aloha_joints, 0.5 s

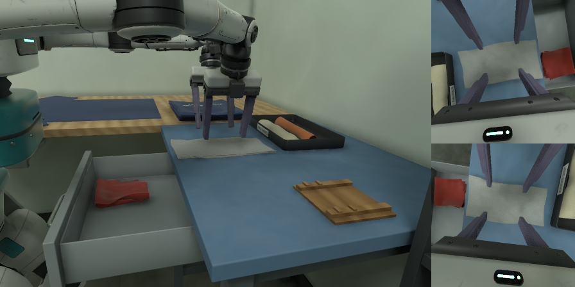R joints 96 25 -97 70 -72 74 -40, 573 -79 883, 3 29 -96, 99 -12 0, 91. L joints 91 12 -89 54 -73 80 -57, 584 18 882, -5 -34 -94, -99 12 0, 88. Torso joints 289. Base. Camera 274 -734 1087, 37 88 -31, 93 -38 3
[1.584, 0.216, -1.555, 0.936, -1.280, 1.403, -0.995, 0.69, 1.677, 0.433, -1.700, 1.230, -1.262, 1.291, -0.694, 0.71, 0.289, 0.000, 0.000, 0.000]

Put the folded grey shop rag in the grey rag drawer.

[1.529, 0.146, -1.563, 0.782, -1.293, 1.378, -1.092, 0.69, 1.611, 0.383, -1.708, 1.120, -1.278, 1.257, -0.762, 0.71, 0.289, 0.000, 0.000, 0.000]
